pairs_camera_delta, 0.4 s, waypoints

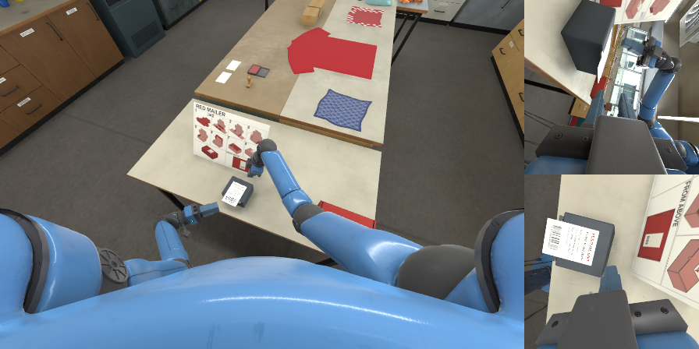R -57 1 920, -34 46 82, 1 -87 50, 0. L -208 147 845, 93 -28 24, 4 -58 -82, 28. Base. Head 0 60. Camera 1719, 0 -50 -87

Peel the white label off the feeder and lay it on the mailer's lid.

R: position x=+0 y=+0 z=+0 | L: position x=+34 y=-3 z=+43 rotation rx=+0.0 ry=-0.8 rz=-0.2 | base forward=+0 left=+0 turn_left=+0.0
